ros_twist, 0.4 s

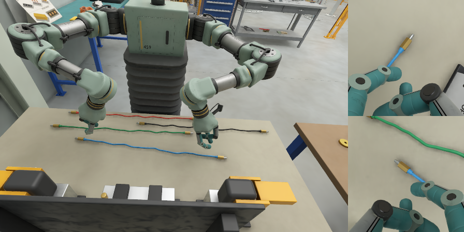R 464 -252 947, -4 -45 -89, 8 89 -46, 24, tips 0 29 102, 14 8 147, -14 8 147. L 513 255 948, 17 42 -89, 34 82 46, 23, tips 0 -28 102, 13 -8 146, -13 -8 146. Base. Camera 932 69 1484, -72 4 -69, -1 100 7

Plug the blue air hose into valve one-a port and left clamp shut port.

right_twist: {linear: {x: 0.003, y: -0.006, z: -0.029}, angular: {x: -0.07, y: 0.01, z: -0.01}}
right_gripper: {position: 0.024}
right_thumb: {thumb_x: 0.000, thumb_y: 0.000, thumb_z: 0.000}
right_index: {index_x: 0.000, index_y: 0.000, index_z: 0.000}
right_middle: {middle_x: 0.000, middle_y: 0.000, middle_z: 0.000}
left_twist: {linear: {x: 0.004, y: 0.001, z: -0.030}, angular: {x: 0.08, y: -0.02, z: 0.52}}
left_gripper: {position: 0.023}
left_thumb: {thumb_x: 0.000, thumb_y: 0.000, thumb_z: 0.000}
left_index: {index_x: 0.000, index_y: 0.000, index_z: 0.000}
left_middle: {middle_x: 0.000, middle_y: 0.000, middle_z: 0.000}
cmd_vel: {linear: {x: 0.000, y: 0.000}, angular: {z: 0.000}}
